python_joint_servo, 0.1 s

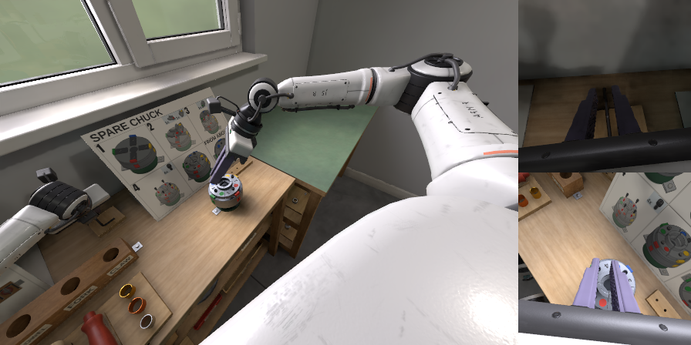R joints 101 55 -103 109 -75 53 -15, 490 -133 144, 20 50 -84, 90 -43 -4, 18. L joints 61 27 -69 76 -154 76 73, 683 236 21, 59 26 -77, 40 -92 0, 24. Torso joints 315. Base. Camera 137 -45 506, 58 -40 -71, -56 -83 0
right.servo_j([1.759, 0.967, -1.798, 1.896, -1.309, 0.927, -0.266])
right.gripper.move(0.018)
left.servo_j([1.073, 0.473, -1.213, 1.324, -2.684, 1.322, 1.271])
left.gripper.move(0.024)
torso.move(0.315)
base.move(0.000, 0.000, 0.000)

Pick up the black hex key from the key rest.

right.servo_j([1.881, 0.952, -1.880, 1.999, -1.512, 0.929, 0.218])
left.servo_j([1.073, 0.473, -1.212, 1.325, -2.684, 1.323, 1.270])
left.gripper.move(0.000)
